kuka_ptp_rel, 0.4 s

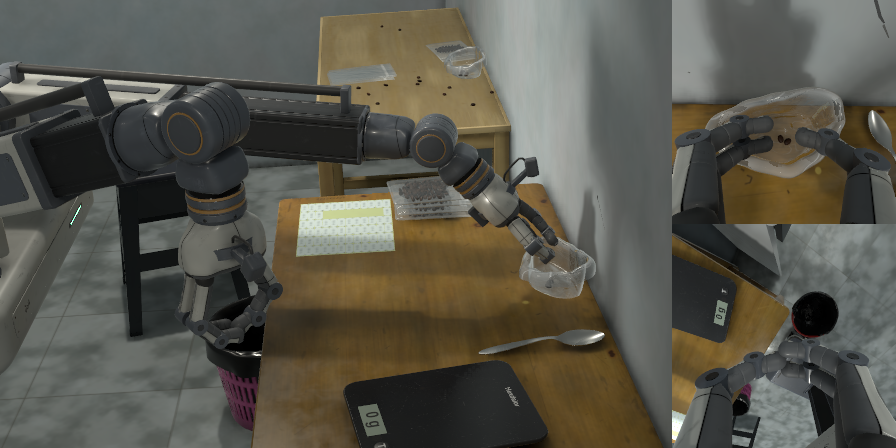R joints 32 109 97 1 -109 114, 468 -427 192, 0 1 -100, -83 -56 -1, 0, tips 0 -6 129, 12 3 130, -12 4 130. L joints -13 86 268 1 -42 99, 887 -19 50, 68 -16 -72, -10 -99 12, 21, tips 0 20 129, 12 -18 131, -12 -18 131. Torso joints 463. Camera 615 -1352 766, -3 90 -44, 100 0 -7

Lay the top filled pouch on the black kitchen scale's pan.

L: PTP_REL {A1 0.04, A2 3.79, A3 -16.1, A4 -0.02, A5 -3.80, A6 0.02}
L: GRIP(20.5)
